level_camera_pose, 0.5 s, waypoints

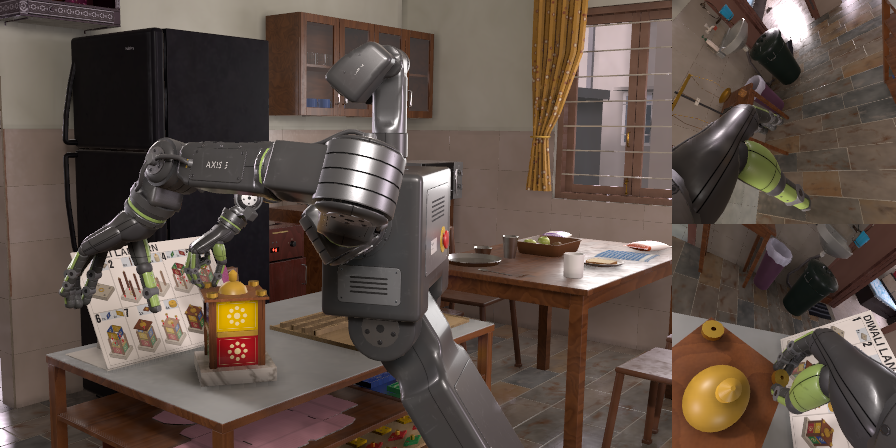R -302 366 1792, 0 100 -1, -94 0 -33, 16, tips 15 31 124, 24 61 125, 7 63 125, -10 41 57, -21 40 52. L -308 248 1075, 0 100 0, 95 1 -31, 96, tips 15 12 123, 21 -106 124, 4 -106 125, -13 -107 122, -28 -104 102. Base. Camera 574, 0 12 99, 100 -1 0
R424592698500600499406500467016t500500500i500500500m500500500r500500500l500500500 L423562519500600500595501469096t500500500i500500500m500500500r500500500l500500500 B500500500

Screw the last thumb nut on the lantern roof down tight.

R424591698500600499405500530002t502513496i498493498m499492497r499501499l500501499
